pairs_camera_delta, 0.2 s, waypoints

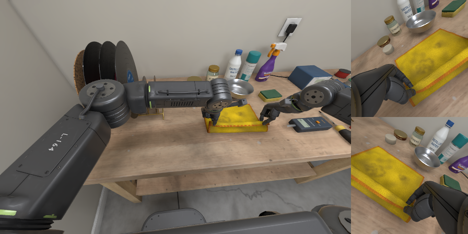R 377 23 534, -17 82 54, -1 -55 84, 0, tips 12 34 102, 14 47 104, 5 38 52, -9 36 47, -18 35 43. L 164 25 533, 18 82 54, 1 54 -84, 0, tips 13 -34 103, 14 -48 104, 5 -38 52, -9 -36 47, -18 -35 43. Camera 463, 0 -66 -75

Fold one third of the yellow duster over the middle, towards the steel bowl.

R: position x=+0 y=-2 z=+25 rotation rx=-4.0 ry=+0.4 rz=-0.3 thumb thumb_x=+6 thumb_y=+35 thumb_z=-23 index index_x=+8 index_y=-34 index_z=-24 middle middle_x=+0 middle_y=-1 middle_z=+1 ring ring_x=+0 ring_y=+0 ring_z=+0 little little_x=+0 little_y=+0 little_z=+0 | L: position x=+0 y=-3 z=+27 rotation rx=-3.8 ry=+0.2 rz=-0.1 thumb thumb_x=+6 thumb_y=-35 thumb_z=-23 index index_x=+8 index_y=+35 index_z=-25 middle middle_x=+0 middle_y=+1 middle_z=+1 ring ring_x=+0 ring_y=+0 ring_z=+0 little little_x=+0 little_y=+0 little_z=+0
